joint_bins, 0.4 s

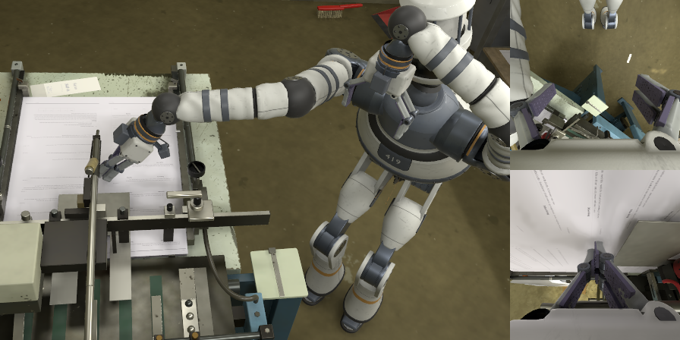R joints 138 -9 -66 66 70 -44 -11, 623 -482 844, 45 -41 -80, 68 74 0, 0. L joints 165 3 101 76 -43 -110 86, 279 -35 1068, 0 0 -100, 0 100 0, 120. Torso joints 344. Camera 1240 228 1863, -61 -33 -72, -58 80 13

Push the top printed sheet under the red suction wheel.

123 129 127 124 126 129 137 1 128 128 128 128 128 128 128 255 128
